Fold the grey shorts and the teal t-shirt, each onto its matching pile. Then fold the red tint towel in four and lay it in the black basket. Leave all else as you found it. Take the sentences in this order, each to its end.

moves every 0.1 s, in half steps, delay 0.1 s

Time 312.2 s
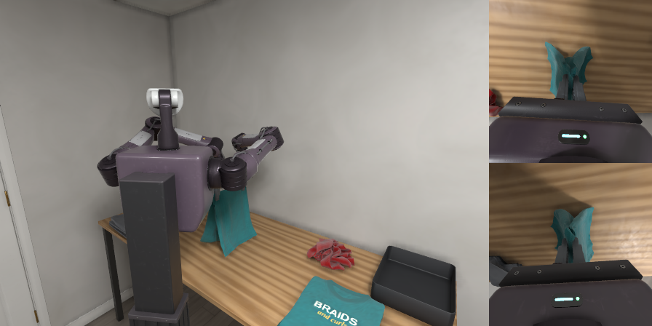C514 R496623596495600505574507433008e529539525 L462623558495600504426493567008e396529544

R495456497503502504500 L494456499503502504500e506460474
R494456495 L493456496503502504500e504468478
R494456495504506502500 L492458498504504504500e503474481
R493458496506510505500e504482487 L490460502507508504500e504468475
R493458496506512505500e504476482 L485458508506514505500e504458466
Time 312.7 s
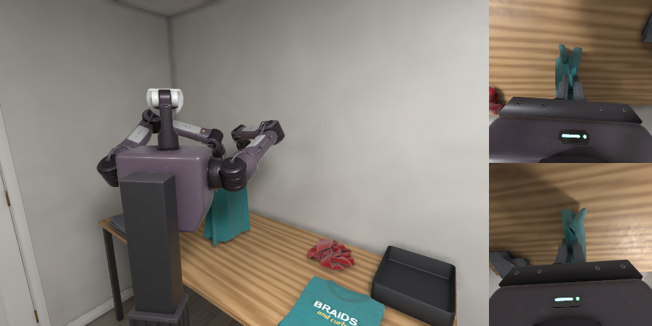C514 R495612595493600506573510433008e529532522 L461612558492599506427490567008e396520538

R491458496508516506500e506482483 L479456512508516506500e498462468
R489456495508518506500 L472456515510518507500e490470475
R488458496508518506500 L466458519510518507500e486474479
R486458497508518506500 L463460524508518506500e485476481
R487462496508518506500 L462464526508518506500e483478480
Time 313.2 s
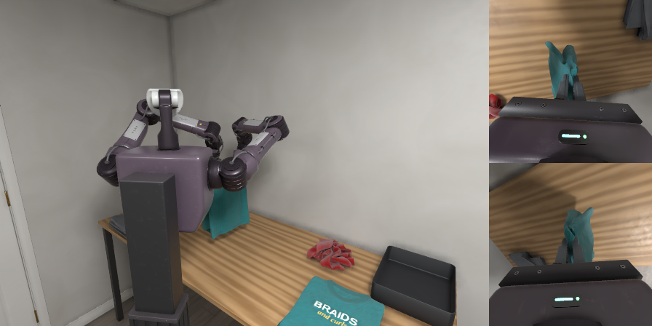C514 R493601595488598515562519424008e533527516 L456601562488598515438481576008e394510530

R487466496508516506500 L463466529510518507500
R487470496508516506500 L464470527510518507500
R487476496509518504500 L467476526508518506500
R485482495509518504500 L470482525509518504500
R485486495507520504500 L470486525508518502500
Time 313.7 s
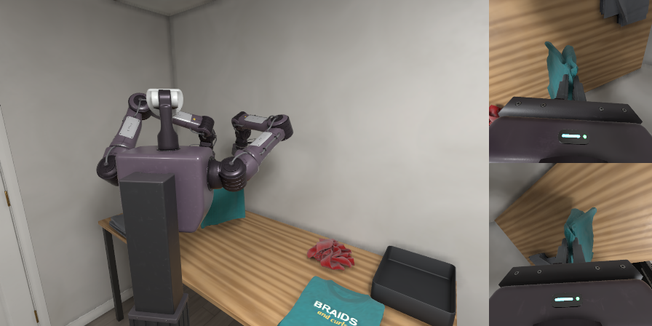C514 R489591594486596526546529416008e537526512 L446591570486596526454470584008e388504525

R482488496508520502500 L470490525508520502500
R482490496508518502500 L471490526508520502500
R480490495506518501500 L471490526508520502500
R480490495506520501500 L473490527508520502500
R479492494506520501500 L473492527506520501500
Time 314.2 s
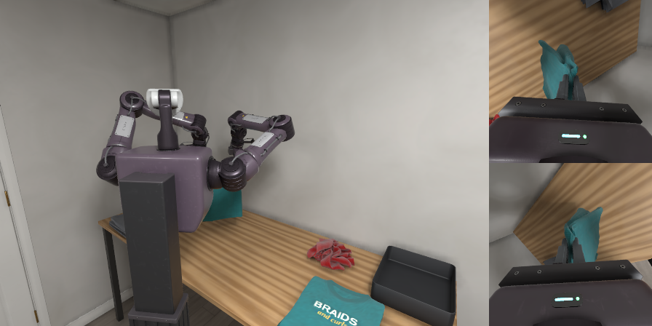C514 R486589594489593534531536412008e538526510 L439589577489593534469464588008e379502524

R478492496508520502500e485484504 L473492527506518501500
R475492496509518500500e479474501 L472492529508518502500
R474492494506518501500e479480505 L474492530509520500500
R477492493506520501500 L473492527509520500500
R476492495506520501500 L473492527508520502500
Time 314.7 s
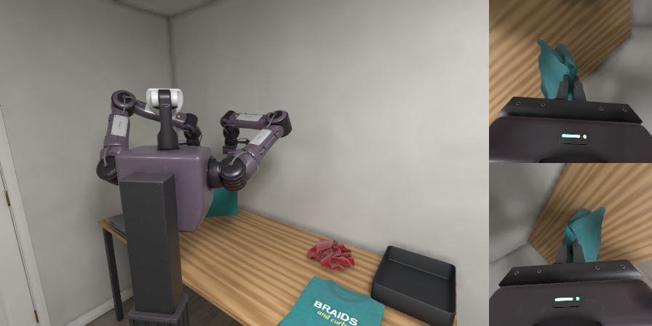C514 R480587593496591542512543410008e534522510 L431587587496590542488457590008e370502523

R478492496508518502500e476484508 L474492530506520501500
R478492496508518502500e470476503 L477492529506520501500e462518513
R479492494506518501500e470480505 L476492526508518502500e460524518
R483492494506516501500 L479494521506516501500
R487494496504512500500 L484494514504512500500
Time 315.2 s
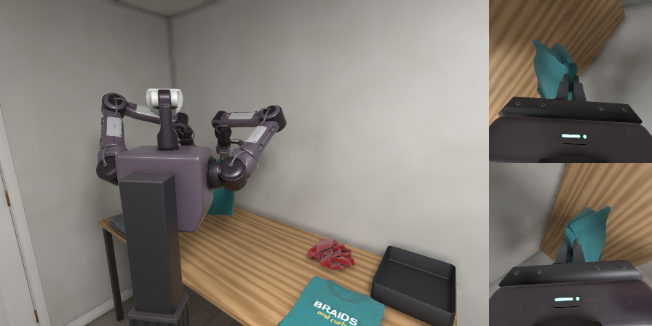C514 R474585592503588548495548413008e528517511 L424585595503588548505452587008e360505524

L493496505
hold
L502498496502500501500
hold
hold
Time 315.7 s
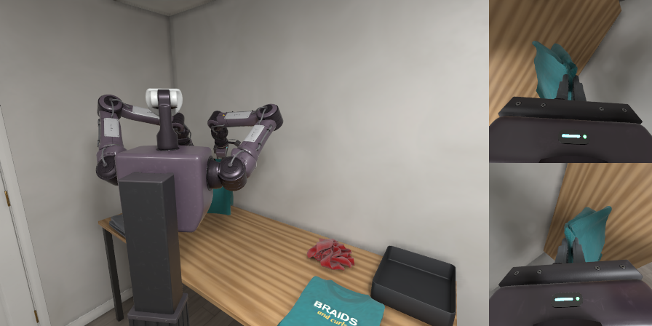C514 R472584592505587550491550414008e526516512 L422585597505587550509450586008e357506524

hold
hold
hold
hold
hold
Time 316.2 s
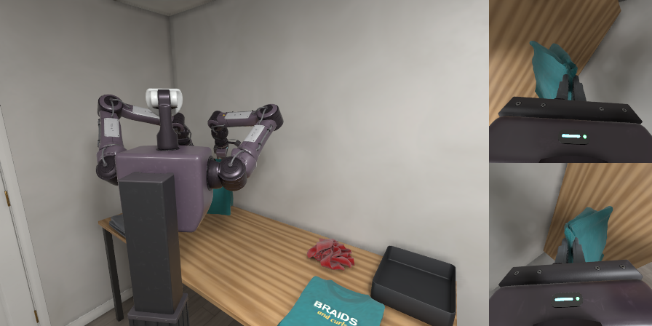C514 R472584592505587550491550414008e526516512 L422585597505587550509450586008e357506524

hold
hold
hold
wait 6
B499499499
B495495495
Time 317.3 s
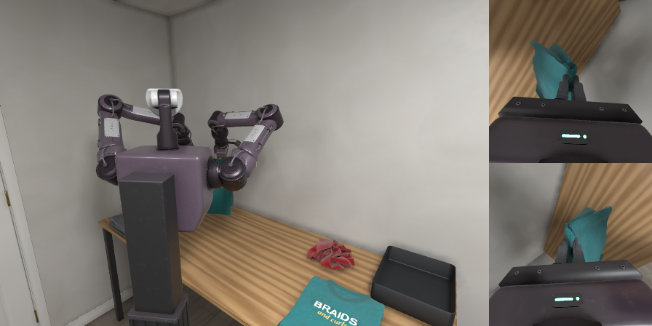C514 R472584592505587550491550414008e526516512 L422585597505587550509450586008e357506524

B488489490
B482484486
B477479481
B472474477
B467470473
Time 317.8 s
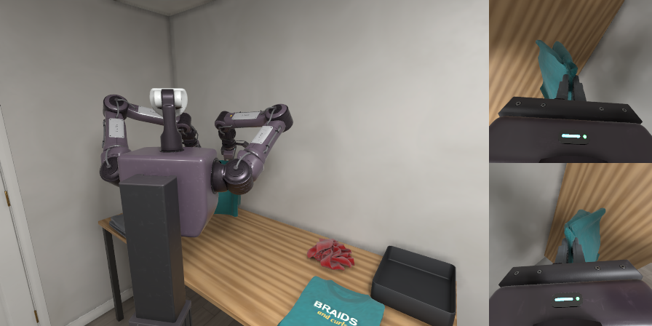C514 R486584580508587549486550414008e535516500 L436585588508587549514450585008e365506518

B463466470
B460463467
B456461464
B453459461
B451457460
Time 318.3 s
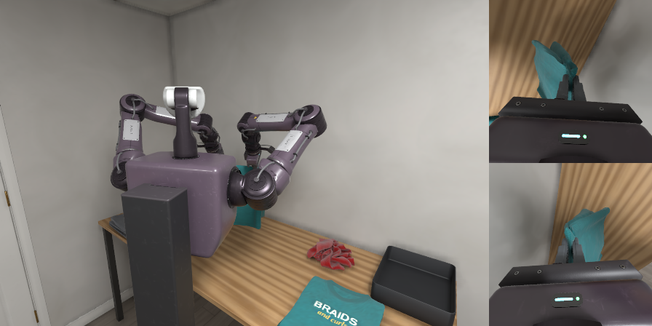C514 R518585547514587548475550417008e555516463 L470585561514587548524450583008e390506502

B449455459
B448454458
B448454458
B449455458
B450456459
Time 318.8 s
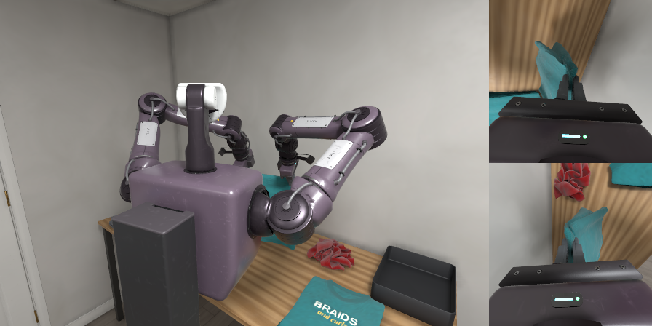C514 R553584499522587545462550422008e576516411 L508585521521587545538450578007e418506476

B451457460
B454459463
B457462465
R496498500 B461465468
B465468471
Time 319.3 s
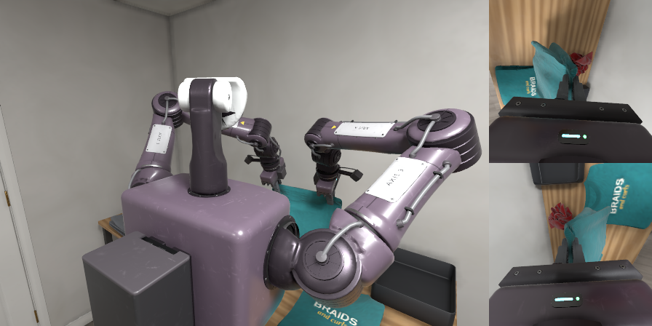C514 R575584455527587542452550428008e587516360 L533584483527586542548450572007e441506448

B470472475
B475476479
B480481483
B485486487
B490491492
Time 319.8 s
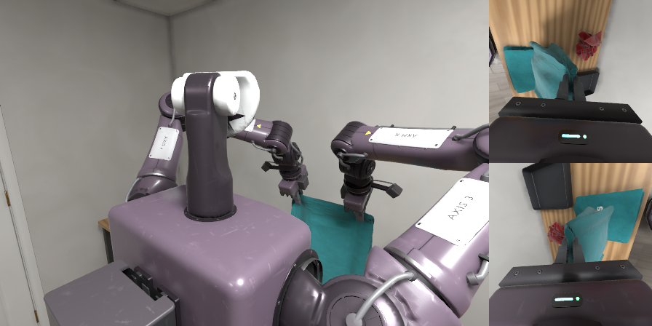C514 R588584422531587539445550433008e590516329 L549584454531586539555450567007e453506430

hold
hold
hold
hold
hold
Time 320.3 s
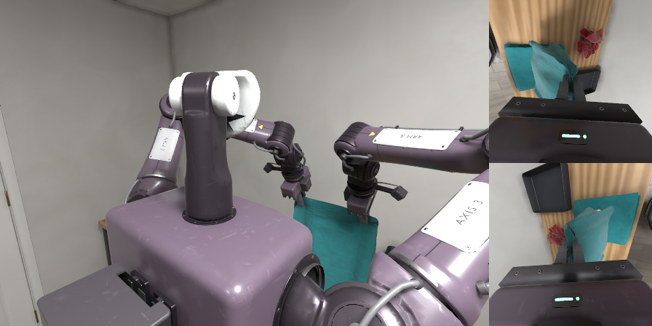C514 R588585421532587538445550433008e590516324 L550585453532587539555450567007e455506427

hold
hold
hold
hold
hold
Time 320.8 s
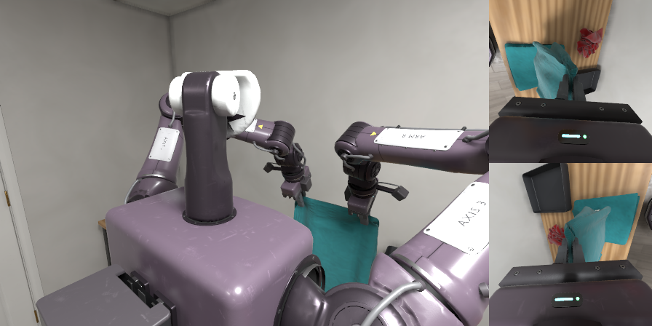C514 R588584419532587539445550433008e590516323 L550584452532586539555450567007e455506426

hold
hold
hold
hold
hold
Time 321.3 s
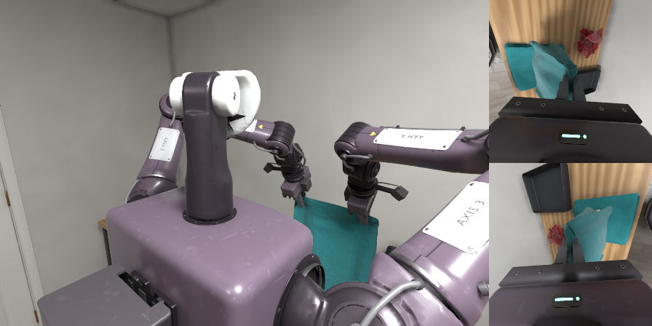C514 R588584420532587538445550433008e590516323 L550585452532587539555450567007e455506426

hold
hold
hold
hold
hold
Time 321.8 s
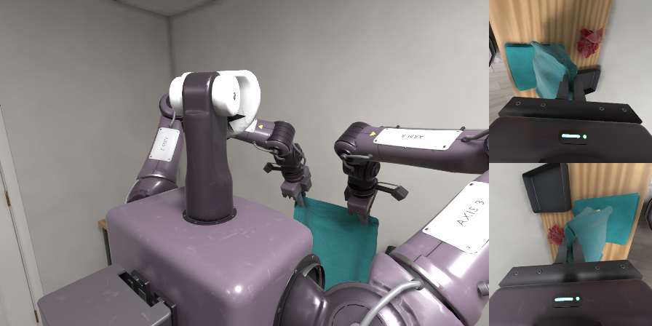C514 R588584420532587538445550433008e590516323 L550585452532587539555450567007e455506426

hold
hold
hold
hold
hold
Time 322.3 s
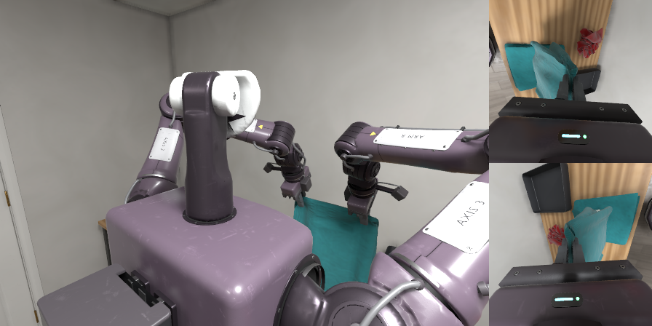C514 R588584420532587538445550433008e590516323 L550585452532587539555450567007e455506426

hold
hold
R505498503 L505498503
R515500510504500497500 L513500509504500497500
R526504520 L522504518
R533504523504500496500 L530504524504500496500
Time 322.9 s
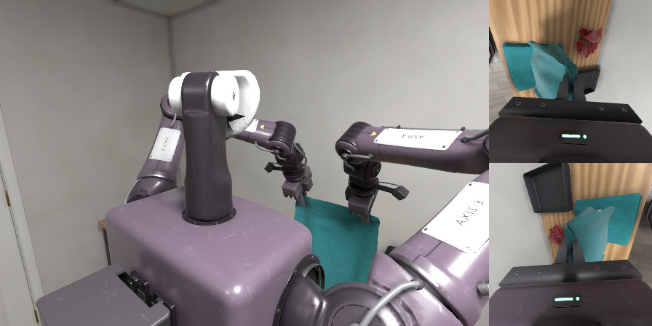C514 R590584421532586539445551434008e590516324 L551585453532586540555449566007e456506427

R536504527506498496500 L536504527506500496500
R536504527506498496500 L535502524506498496500
R537504525504500496500 L536502522504498496500
R536500527504500496500 L533502523504500496500e534510499
R534502526506500496500 L532502525505500494500e533510496
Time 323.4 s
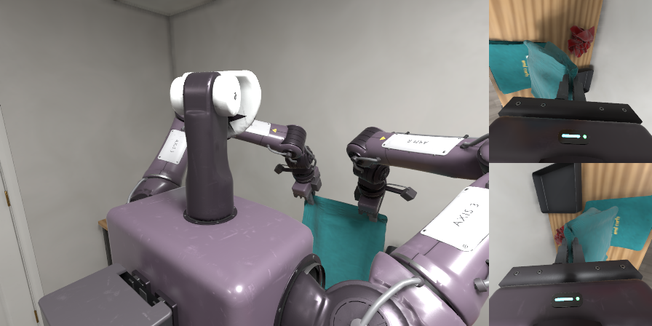C514 R599586428534584543447555435008e591520327 L560586460534583543552445565007e464509428

R534504526507498495500 L532502525505500494500e533516501
R532502525505498494500 L530502524506500496500e533524510
R530502526504500496500 L529504523506500496500e530530515
R530504526506500496500 L526504524504500496500e528528512
R526504524506498496500 L523504525505498494500
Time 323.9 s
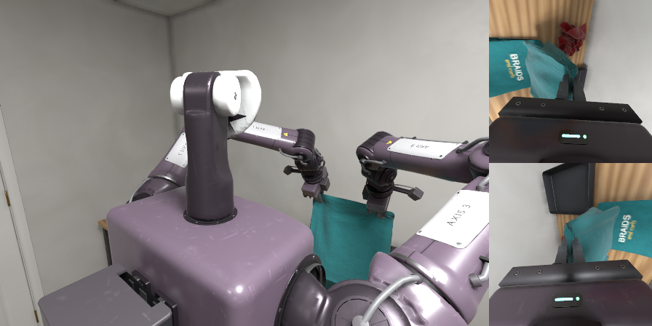C514 R610588437538580547451560437008e592522331 L571588468537580547550440562007e472513429

R522504522506500496500e497508519 L522502522507498495500
R521504521504500496500 L521504520506500496500
R517504520504500496500 L517504520504500496500
R515506519504500496500 L514506521
R513506518504500497500 L513506518504500497500e518528513
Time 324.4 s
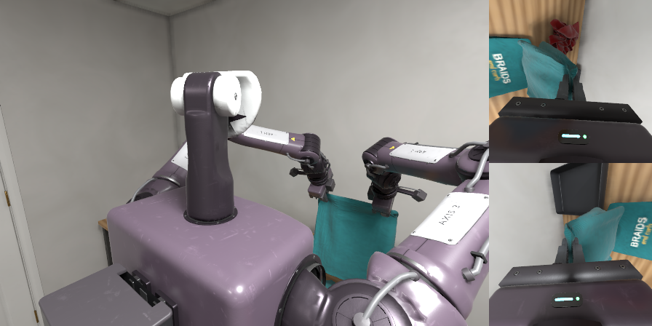C514 R617589444540577550453564439008e592525335 L577589474539577551547436560007e477517430

R513506518504500497500 L513506518504502496500e515528514
R512508517504500497500 L511508519504500496500e516524508
R513508515504500497500 L510508516504500496500
R511506514504500497500 L512508513
R511508514505500498500 L511508514504500497500e519526507
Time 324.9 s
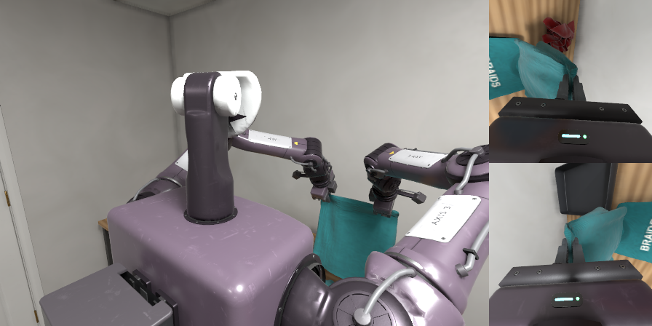C514 R621592450541574553455567441008e591528338 L582592481542574553545432558007e480522432

R513508515506500496500 L512508517506500496500e518530509
R513508515 L510508516e516528508
R507506513502500496500 L507504513504500497500e514526507
R503502508 L504502509e513522506
R501498503503500499500 L500500504
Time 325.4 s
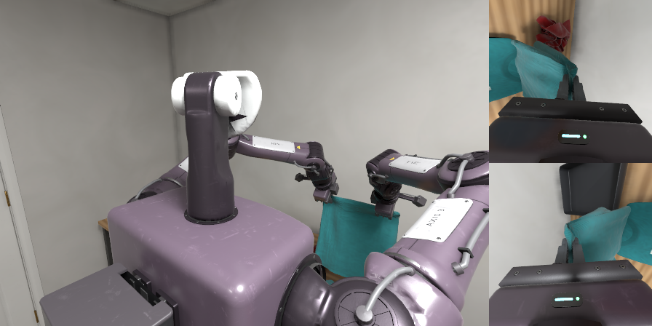C514 R625595455543571555456570443008e591531342 L585595485543571555544430556007e483528434

R499498497
hold
hold
hold
hold
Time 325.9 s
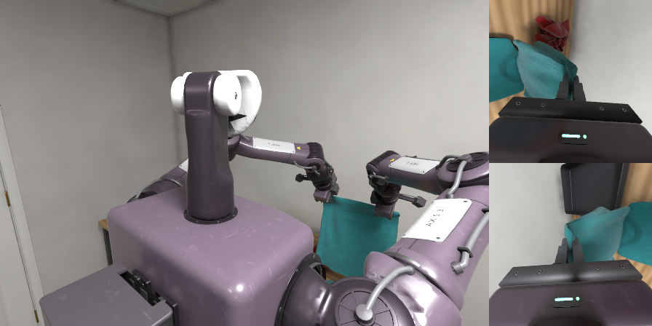C514 R625595455543571556457571444008e591531342 L586595486543571556544430556007e483529434

hold
R499498497 L497498496
hold
hold
hold
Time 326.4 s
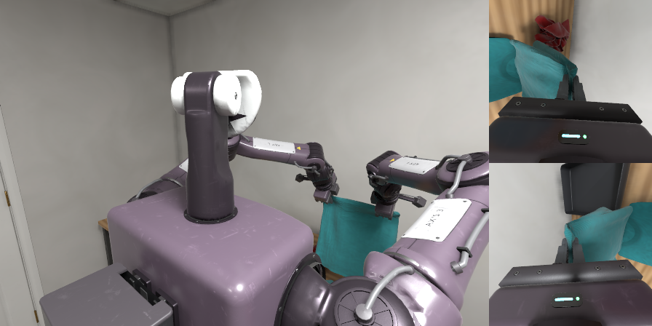C514 R626595455543571556457571444008e591531342 L586595486543571556544430556007e483529434

hold
hold
hold
hold
hold
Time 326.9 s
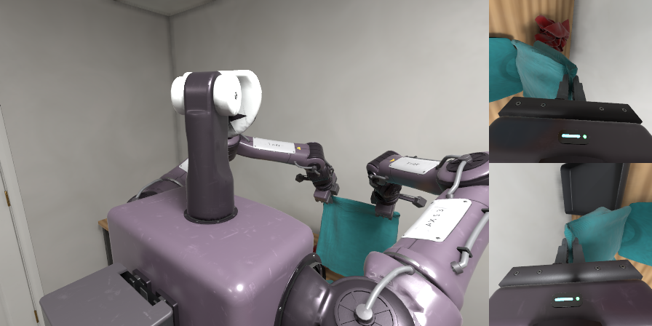C514 R626595455543571556457571444008e591531342 L586595486543571556544430556007e483529434

hold
hold
hold
hold
hold
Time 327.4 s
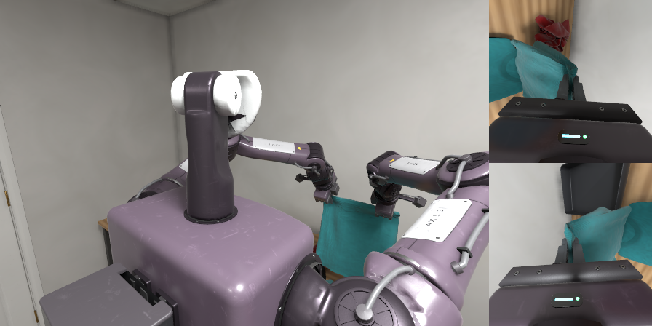C514 R626595455543571556457571444008e591531342 L586595486543571556544430556007e483529434

hold
R497504496 L497502496
R497510496 L497510496
R497516496 L497518496
R497522496 L497522496
R496524494 L496524496
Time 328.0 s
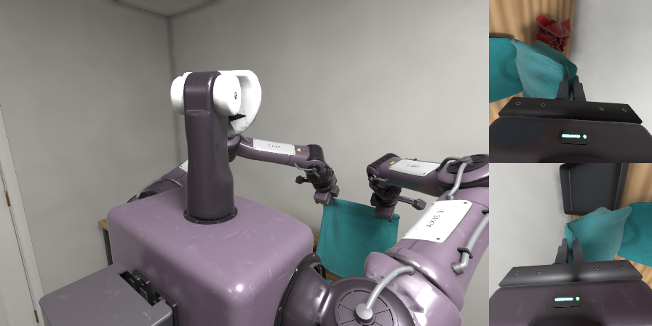C514 R626597455543571556457571444008e592532342 L586597485543571556544430556007e483530435

R496524494 L496524496
R496524494 L496524496
R496522494 L496524494
R496522494 L496524494501500498500e504528509
R495522493500502500500 L495520493e504528511
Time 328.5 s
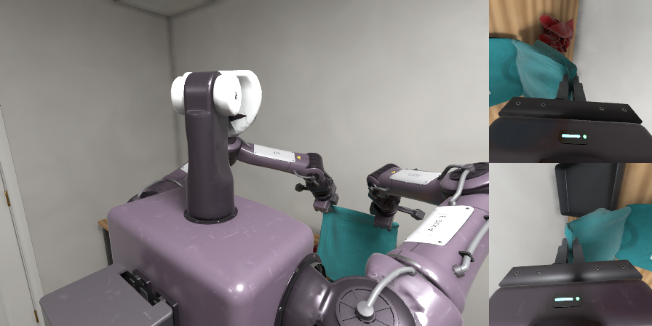C514 R625605454543571556457571444008e593535342 L586605485543571556544430556007e484533436

R492522489 L491520491
R487518485e511520496 L487518487
R482518478e513520491 L482520478
R478518473 L478518473
R477518470 L476518472
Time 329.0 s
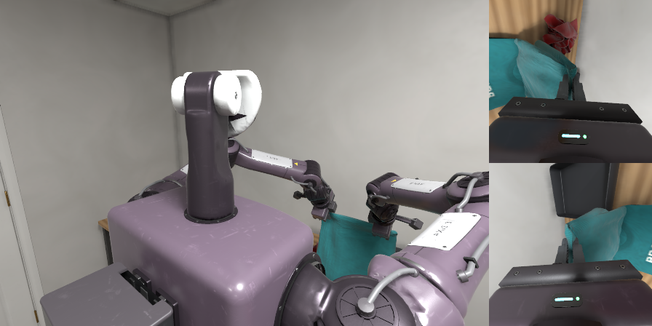C514 R623612451543571555456570444008e596538340 L584612482544571556543429556007e482537439

R476516472501500498500 L476516472503500499500
R477516475 L478516473
R478516473503500499500 L478516473501500498500
R479516471503500499500 L476518472502500496500
R476516472 L476516472504500497500
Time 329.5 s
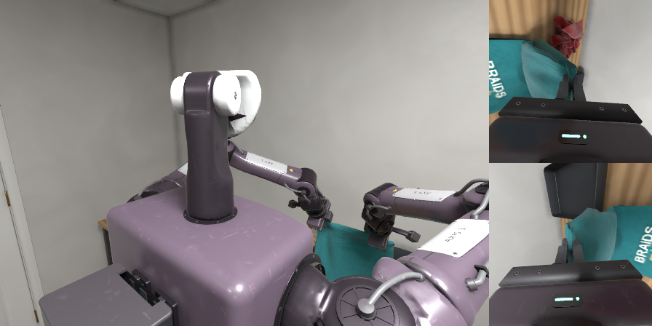C514 R617617443544570556457571445008e599540335 L578617474544570557543428555007e478537441

R476516472502500496500 L476516472
R476516472e504504493 L476516472503500499500
R476518472503500499500e504504493 L476518472
R478518473e504506493 L477518475e500502500
R478520473e504508496 L477520475501500498500
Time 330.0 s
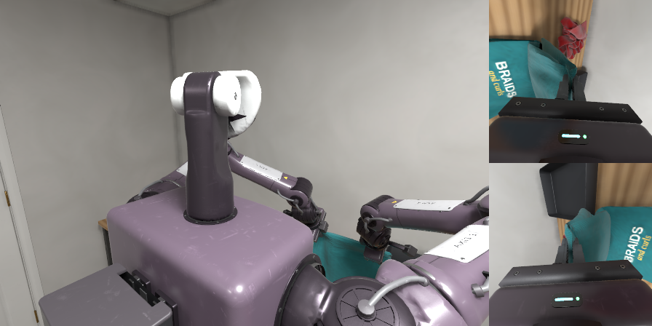C514 R611622436545568558458573446008e601540331 L572622467545568558542427554007e476538442

R478520473501500498500e504508497 L479520474
R479522474 L478522473
R479520476 L478520473503500499500
R479520476503500499500 L479520476
R479520474 L479520476
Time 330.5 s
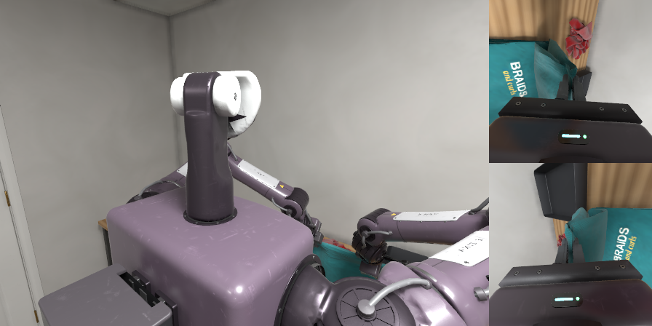C514 R606628429545568558459574446008e602542328 L566628460545567559541426553007e476539443

R482516478 L481516479
R487512485e504516500 L487510485
R493506492e504516500 L493506492
Re501506503
hold
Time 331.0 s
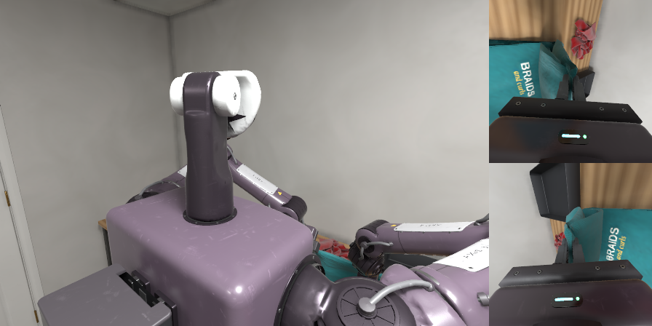C514 R603633424546567558459574447008e604545326 L563632455545567559541426553007e476541443

hold
hold
L496496498501500498500
hold
L498498499
hold
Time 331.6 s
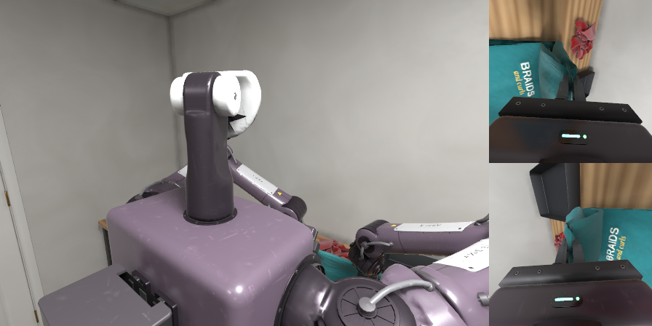C514 R602633424545567559459574447008e603545326 L563632455546567559541426553007e476541443

hold
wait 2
R492502494 L492504494
R488510487 L488510487
R485518481 L484518483
R479522479 L479522479e510510498
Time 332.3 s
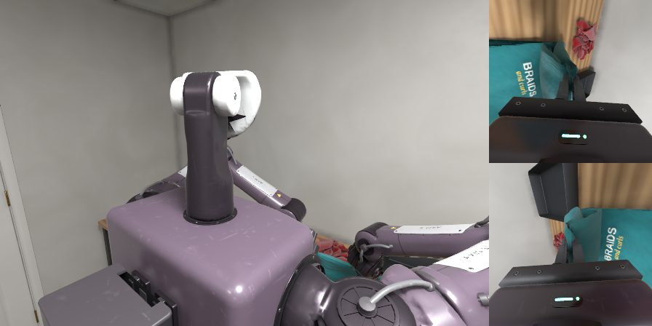C514 R601634423546567558459574447008e604546326 L562634454546567559541426553007e476542443

R479522476e506524496 L479524476
R477524475e510536489 L479524474
R479524476 L479524474
R480524477 L479524476
R480524477 L479526479
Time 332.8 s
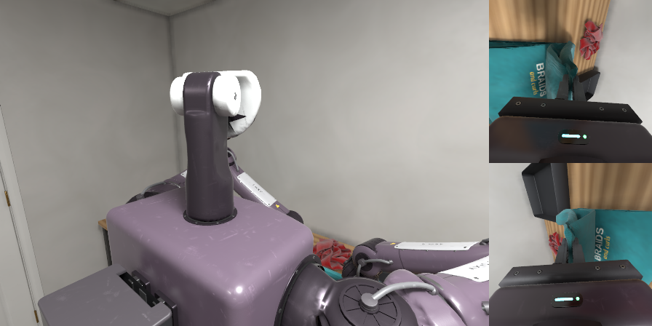C514 R596642416545567559459574447008e605552324 L556642447546567559541426553007e479545443

R480526477 L479528479
R479526479e504524497 L480526477
R480528477e506532492 L480526477
R480528477e505528494 L482528478
R481528479 L482528478
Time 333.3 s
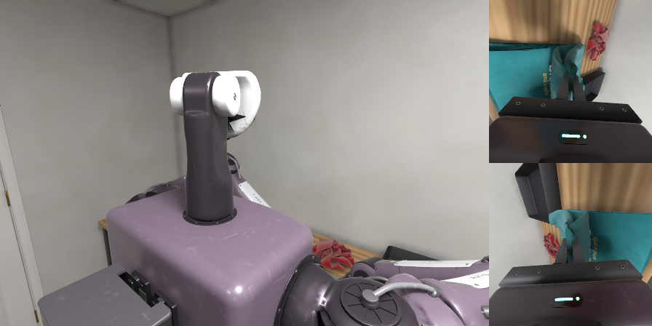C514 R591650410546567558459574447008e606558322 L551649441546567559541425553007e481551443

R481530479e503522499 L481528479
R481528479e500528491 L481530479
R483528480 L483530480
R485528481 L483528480e504532502
R484528483e499516506 L483528480e493540505
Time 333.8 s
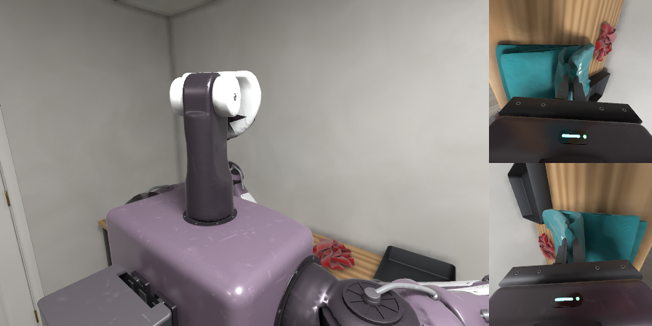C514 R587658405546567558459574447008e607564321 L547658436546567559541425553007e484558442

R484528483501500498500e500524500 L482528482e497534501
R485530481 L484530483e505528498
R485528481 L485528481
R486528484 L486526484
R487526487 L485526486
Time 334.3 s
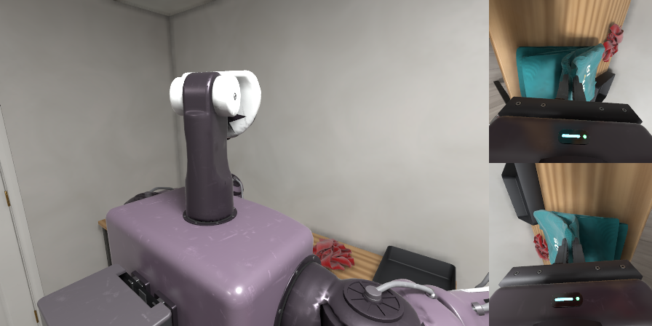C514 R583667400546567559459575447008e606567324 L543667431546567559541426553007e484568442

R487522487 L487524487
R487520487e495514511 L489520486
R490518488e499514502 L489516486
R492516489e498512504 L490514488
R493512492 L493512492
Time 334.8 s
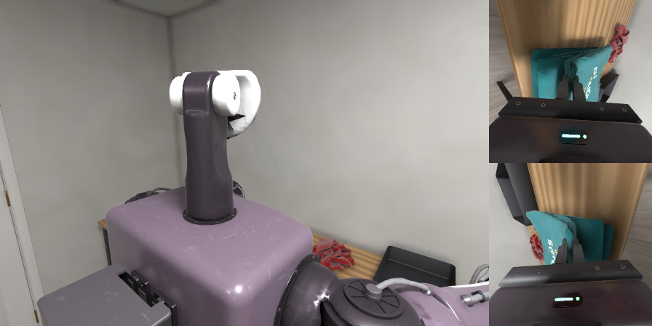C514 R581673397546567559459574447008e605570328 L541673428546567559541425553007e485573441

R494508495 L494508495
R495502497
L496500498
hold
hold
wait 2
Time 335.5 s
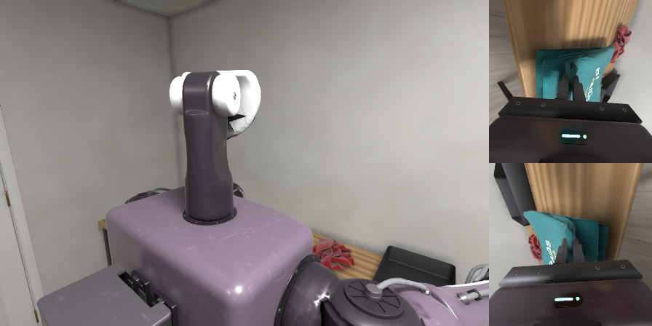C514 R580675396546567559459575447008e604571329 L540675427546567559541425553007e486575440

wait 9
R499500497 L497498496
R497504496 L497500496
R497506496 L496504494
R497506496 L496506494
R497504496499500502509 L497504496500502500510
R498500499 L500498500
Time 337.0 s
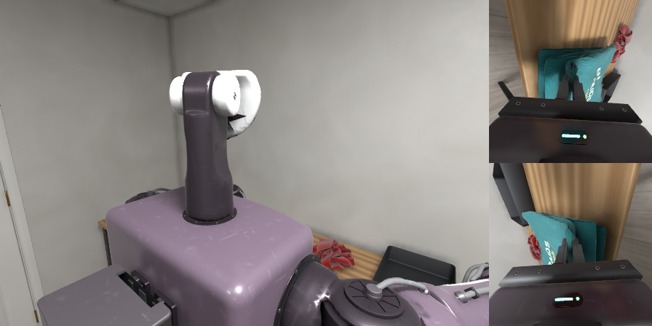C514 R580676395546567559459574447008e604571330 L540676426546567559541426553007e486576440

R501496503500500500521e503506490 L501494503500500500522
R503494504e505508480 L501492503
R503490504500500500528e504510478 L503490504500500500516
R501490503e505504480 L502490501
R498490499e504506484 L498490499
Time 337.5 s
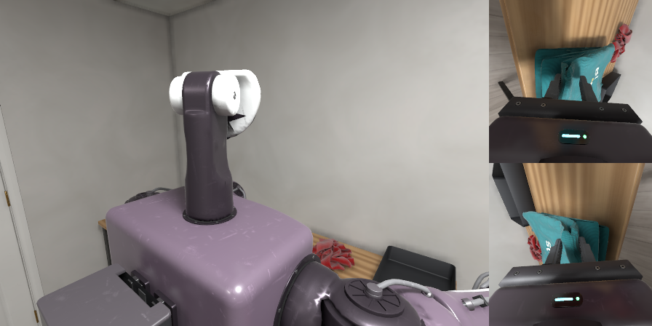C514 R581675396545567558459574447036e605573326 L541675427546567558541426553036e486574440

R492490494e503506486 L492490494
R488490487e502506487 L488488487
R484488483e502500492 L484488483
R482486478e501490503 L481486479
R482486478e501490503 L482484478
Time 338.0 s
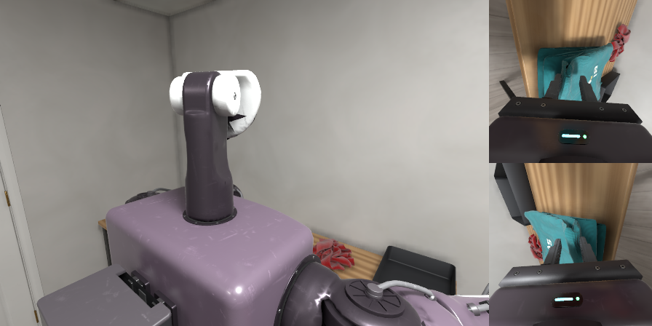C514 R579673394545567558459574447036e606573323 L539672425546567558541426553036e484576441

R479484479e501492503 L480484477e472544502
R480480477e502490501 L479482474e450570502
R479476479e504492493 L480478472e421600496
R478474478e505512471 L480472472501500498500e386614486
R479472476e504534455 L478470478e386598472
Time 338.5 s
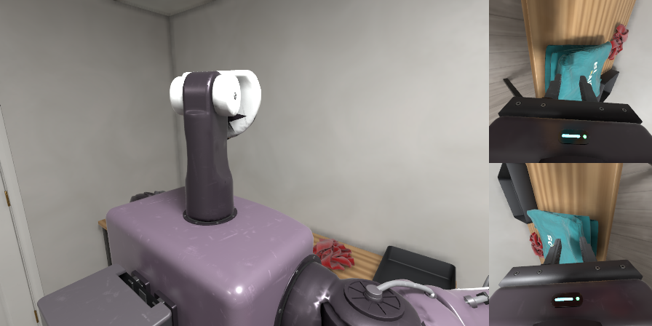C514 R574668388545567558459574447036e606569324 L535668418546568558542426553036e471594441

R484476479e501540462 L479472483e423562475
R490482484e497534479 L487478485e457530483
R497490492e498522490 L496488491e483512494
Re499510497 Le498500499
hold
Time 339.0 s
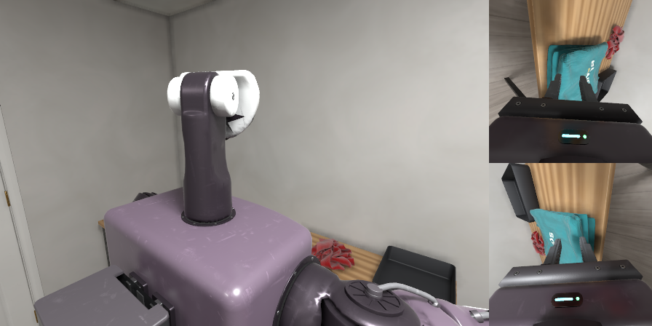C514 R571662384546567558459574447036e606576316 L531662414546567558541426553036e451610435

R496498498
hold
hold
hold
hold
hold
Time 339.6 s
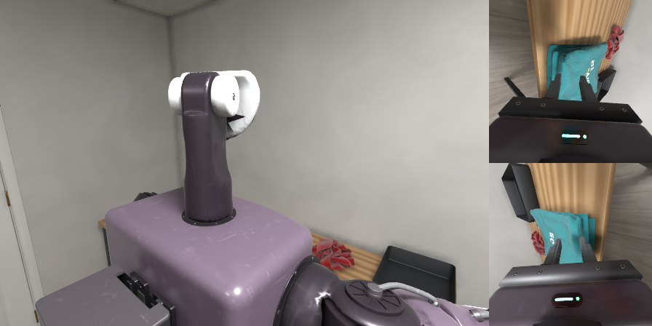C514 R571662384545567558459574447036e606576316 L531662414546567558541426553036e451610435

hold
L499498497
hold
L498498499
hold
R498498499 L497496501504502502500
R502496501501498498500e501508480 L495492506505506507500e497490510
